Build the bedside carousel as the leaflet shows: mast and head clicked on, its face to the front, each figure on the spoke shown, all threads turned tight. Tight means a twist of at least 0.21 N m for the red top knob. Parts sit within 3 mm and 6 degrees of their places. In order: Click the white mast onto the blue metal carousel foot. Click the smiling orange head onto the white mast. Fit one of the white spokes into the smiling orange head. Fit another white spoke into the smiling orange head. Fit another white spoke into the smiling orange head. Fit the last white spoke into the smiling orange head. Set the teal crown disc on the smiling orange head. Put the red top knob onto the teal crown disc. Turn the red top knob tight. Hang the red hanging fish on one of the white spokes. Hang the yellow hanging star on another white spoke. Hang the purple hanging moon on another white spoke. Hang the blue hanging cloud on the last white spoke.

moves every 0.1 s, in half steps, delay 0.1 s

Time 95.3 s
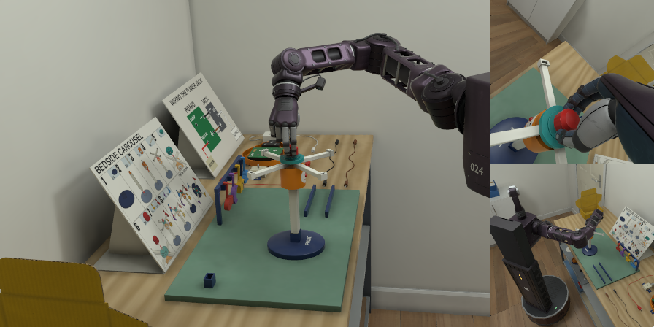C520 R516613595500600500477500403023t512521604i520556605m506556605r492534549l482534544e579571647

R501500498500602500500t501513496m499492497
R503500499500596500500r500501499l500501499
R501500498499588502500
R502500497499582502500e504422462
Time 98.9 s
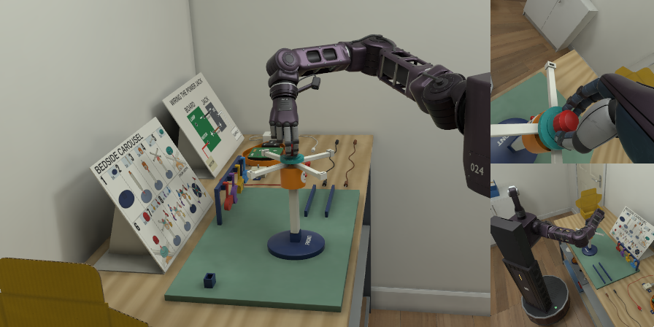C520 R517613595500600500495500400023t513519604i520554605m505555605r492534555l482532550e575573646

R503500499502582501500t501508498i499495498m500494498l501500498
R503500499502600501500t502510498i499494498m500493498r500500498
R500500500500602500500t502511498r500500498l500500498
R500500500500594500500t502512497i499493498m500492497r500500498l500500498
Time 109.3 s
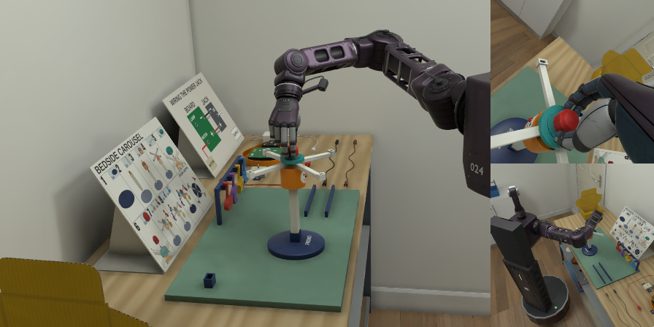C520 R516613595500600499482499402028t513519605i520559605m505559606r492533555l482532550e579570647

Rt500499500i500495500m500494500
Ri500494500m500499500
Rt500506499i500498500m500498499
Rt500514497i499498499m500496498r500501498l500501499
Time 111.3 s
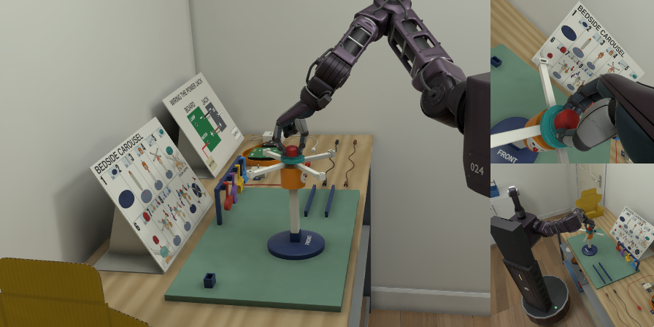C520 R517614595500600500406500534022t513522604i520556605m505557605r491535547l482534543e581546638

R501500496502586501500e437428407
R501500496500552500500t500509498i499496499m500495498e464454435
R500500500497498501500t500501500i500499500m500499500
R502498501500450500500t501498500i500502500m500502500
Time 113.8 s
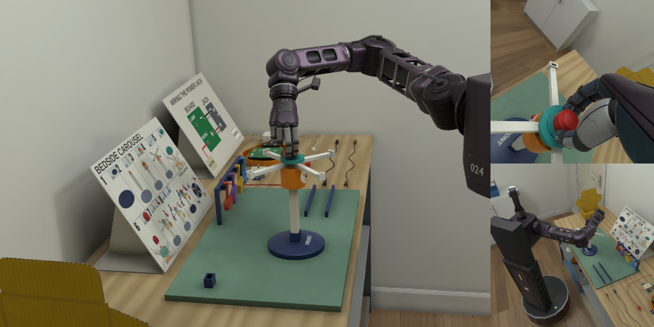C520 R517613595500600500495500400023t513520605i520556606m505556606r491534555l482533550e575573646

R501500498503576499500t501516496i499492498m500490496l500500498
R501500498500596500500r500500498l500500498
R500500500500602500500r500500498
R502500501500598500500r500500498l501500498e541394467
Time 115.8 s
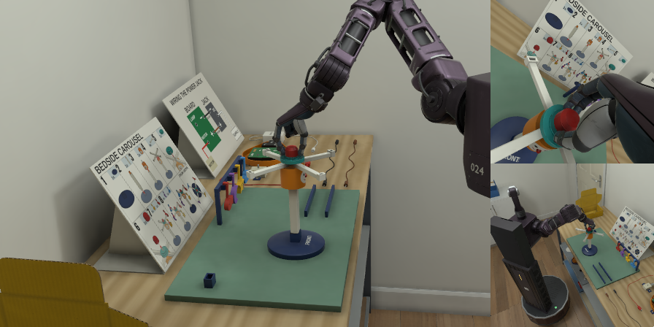C520 R517614595501600500405501532031t513517605i520560606m506561606r492535548l482534544e580536631

R501498498500412500500l501498503e535492502
R497496501499426502500t500501500i499500500l501498503e522526524
R494496501499430502500r500500502e515586563
R497500501500422500500r500500502e504628577
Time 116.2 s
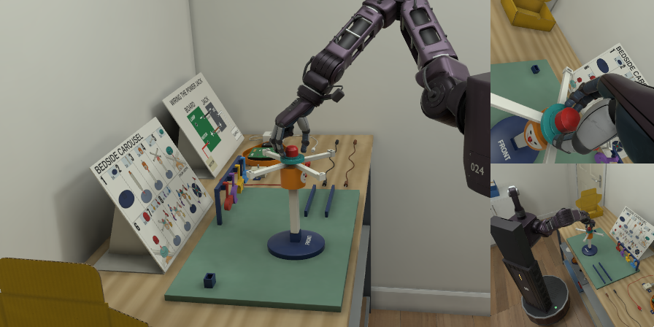C520 R517614596501600500405501469037t513514605i520564606m506564606r492533553l482532547e589538634

R501502498500412500500l500500501
R502502494502402501500
R501500491502394501500t500502500i500498500m500497500r500500501l500501502
R502500494500402500500t500506500i500494500m500494500
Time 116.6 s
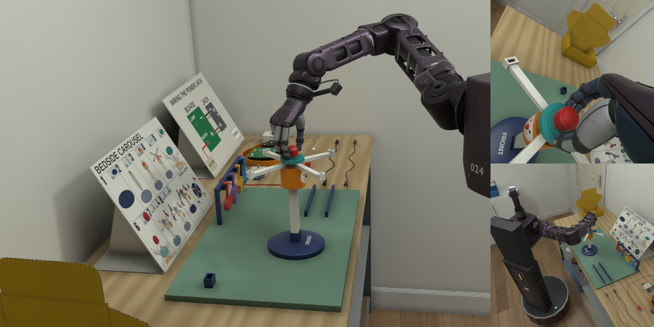C520 R517614596500600500440500420036t513515605i520564606m506564606r492533555l482532549e587563647

R499500497501418498500m500493500
R500500500503448499500t500506499i500494499m500493499
R501500498503476499500t500506499i500494499m500493499
Rt500502499i500499500m500498499
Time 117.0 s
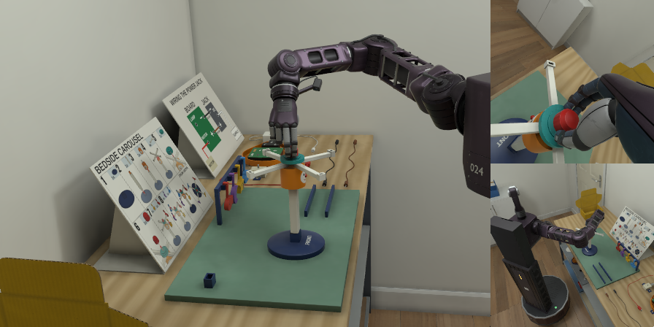C520 R516614595500600499493499400025t513520605i520558605m506557606r492533555l482533550e575573646

Rt500507498i500497499m500496498r500501499l500500499
Rt500513497i499495499m499494498r500500498l500500498
R501500498500506500500t500512498r500500497
R501500498500528500500l501500498
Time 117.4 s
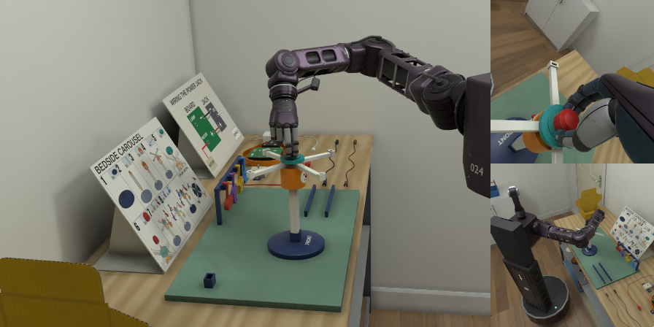C520 R516614595500600500496500400023t513521604i520557605m505556606r492534554l482533549e574573646

R501500498500554500500m500494498r500500498l501500498
R503500499500582500500r500500498
R502500501500600500500t502512497m500493497r500500498l500500498
R500500500500602500500t502513496i499494498m500492496r500500498l500500498
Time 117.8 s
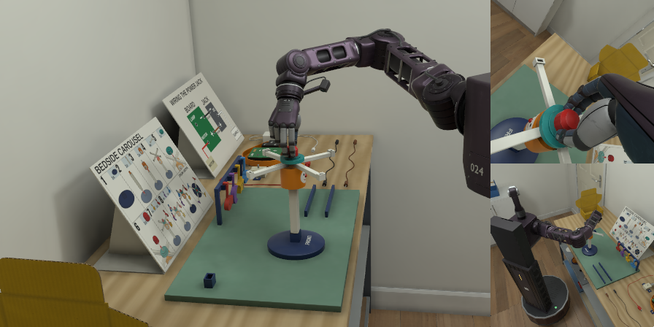C520 R516614595500600500470500405023t512521605i520556605m505557606r492533552l483533547e582568647

R500500500502594501500t502514496i499493498m500491496r500500498
R501500498502586501500t501514496r500501498l500500498
R502500497500578500500m500491497l500501498e501414452
R503500495498574499500e490478486
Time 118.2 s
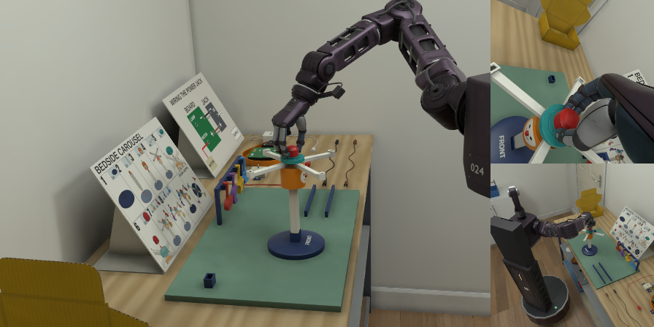C520 R517614596500600501412501453022t514522604i520557605m505557605r492534549l482533545e590548641

R501500498500584500500e474520509
R498500499501598503500r499501499l500501499
R498498499501610503500e426494474
R501498498502614501500e418446433
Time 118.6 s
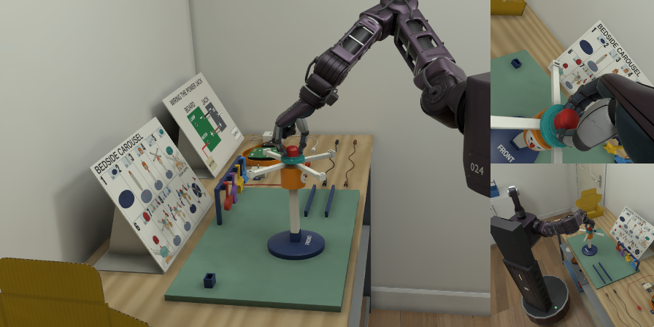C520 R517614596501600499401501511022t513522604i520557605m506557605r492535548l482534543e584547639

R499500497502600501500e425422407
R501500496502578501500t500513496r500501499e445426403
R501498498500534500500t500506499i500497500m500496499r500501500e478452439
R501498498500484500500t501500500i500501500m500501500r500499500
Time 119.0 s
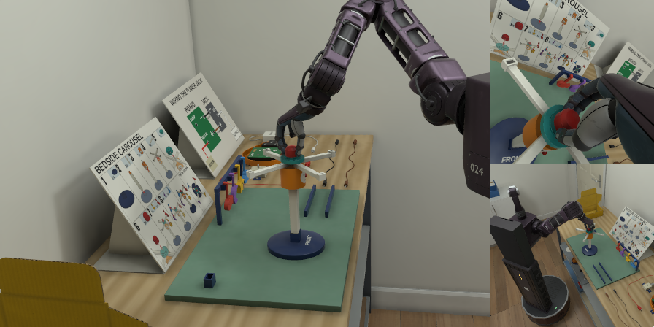C520 R517614595500600500431500573022t513522604i520557605m506557605r491535547l482535543e569534623

R502498501500438500500t501498500i500503500m500502500r500499500e547532558
R503500499500408500500t500496500i500505500m500504500
R501500498500392500500t499494500i500505500m500506500r500500502l500499502
R502500497500388500500t499495500r500499505l500498505
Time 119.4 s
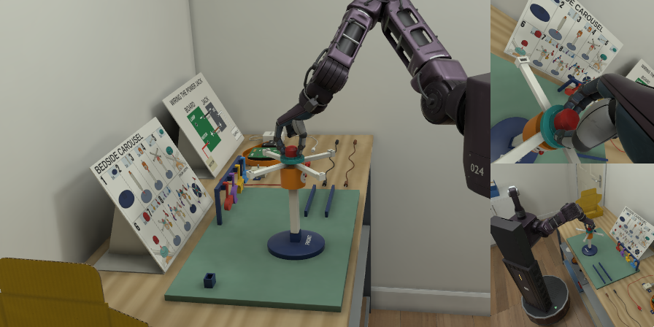C520 R516614596500600500411500545028t514519604i520560605m506559606r492535547l482535543e577537629

R502498497500400500500t499498500i500502500r500499504l500499504
R501498498500418500500
R497498501499432502500r500500502l500500501e515522520
R496498499501432503500l500500501e511588563
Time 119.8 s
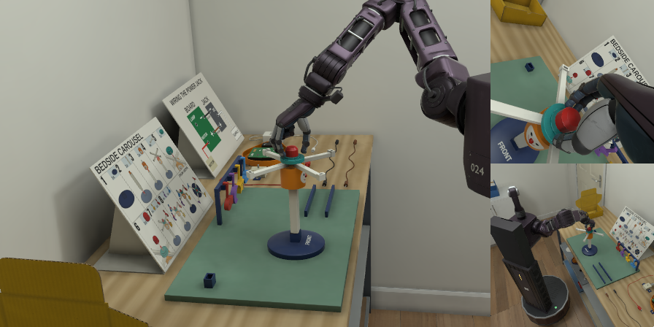C520 R517614595501600500403501477036t513515604i520563605m506564606r492534552l482533547e588537633

R498500499500422500500r500500502
R502500497501408498500r500500502l501500501
R502500494501398498500l501500501
R500500493502392501500t500504500i500496500m500496500r500500502l501500502
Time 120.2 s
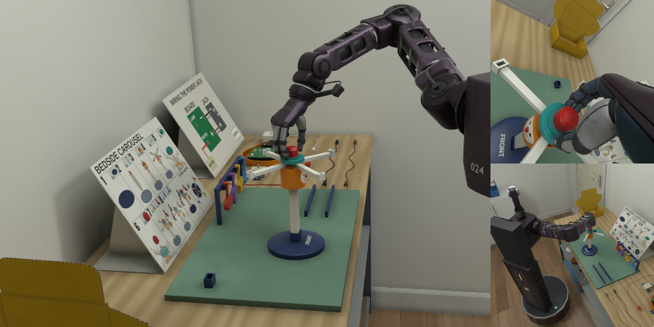C520 R517614596500600500429500430036t513515604i520563605m506564606r492534554l482533548e588558645

R499500494502404501500t500505500i500495500m500494500r500500501
R499500497500424500500t500505500i500495500m500494500
R501500498501454498500t500504500i500495500m500494500
Rt500501500i500495500m500494500
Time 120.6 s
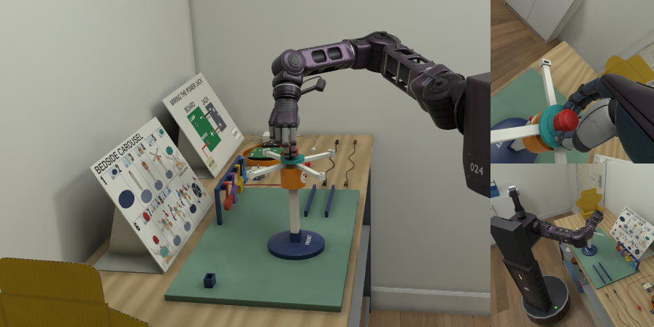C520 R516614595500600499488499401027t513519605i520559605m506559606r492534555l482533550e576572647

R503500499503496499500t500499500i500494500m500499500
Rt500506498i500498499m499497498
R501500498t500513497i499497498m499495497r500500498l500500498
R501500498500510500500t501513497i499497498
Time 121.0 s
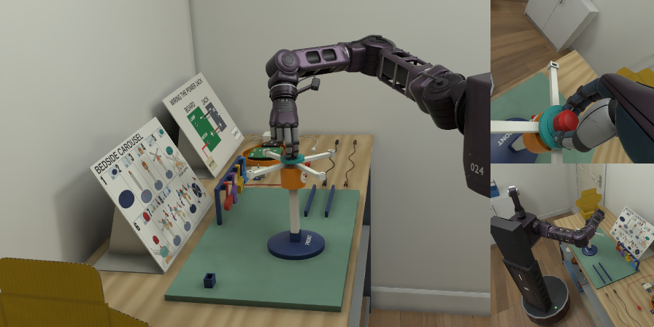C520 R517614595500600500496500400024t513519605i520555606m505556606r492534555l482533550e574573646

R501498498500532500500t501511498i499496499r500500497
R501498498502560501500m500494498l501500498
R501498498502588501500i499495499r500500498
R501498498500600500500t501512497i499494499m500493498r500500498l500500498
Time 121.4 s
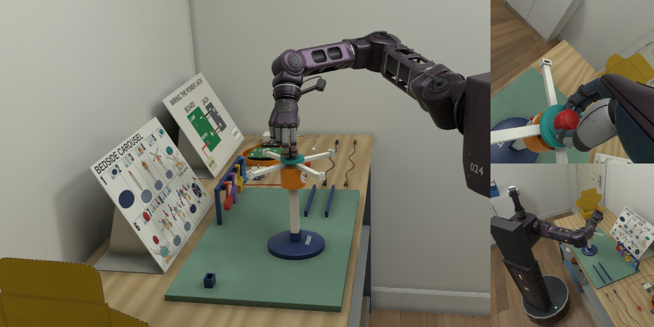C520 R516614595500600500474500403023t513521604i520556605m505557605r492534553l482533547e579569647

R500500500500600500500t501513496i499493498m500492497r500500498l500500498
R500500500499592502500t501514496r500500498
R501498498499586502500m500491497r500500498l500500498
R502500497500578500500r500501498e499424456
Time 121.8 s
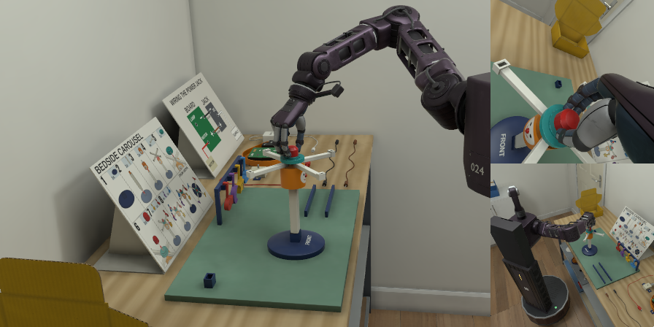C520 R516614596501600501423501436022t513522604i520556605m505557605r492533550l482533545e589552643

R502500494500576500500l500501499e487488491
R499500497500586500500e470524509
R500498500501602503500
R500498500502610501500r500501499l500501499e424484466
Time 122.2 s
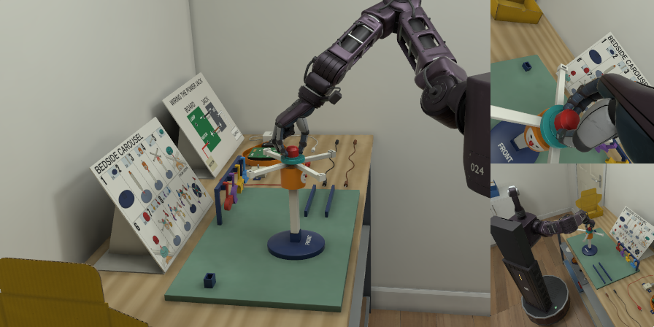C520 R517614595501600500400501496022t512522604i520556605m506557605r492534548l482534544e586546639

R499498497502612501500e417434423
R499498497502598501500e429420402
R501498496502572501500t500511497i499494498m499493497
R501498498499524502500t500505499i500498499m500497499
